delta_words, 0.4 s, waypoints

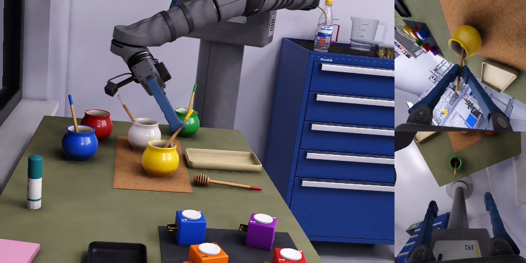R 13 119 1649, 0 100 1, -99 0 11, 124. L -9 345 1246, 54 62 -57, 25 53 81, 5. Camera 452, 3 27 96, 99 -11 0

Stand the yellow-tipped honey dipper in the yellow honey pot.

R right 0 L left 1 down 14 near 1 tipaway 1 open 18
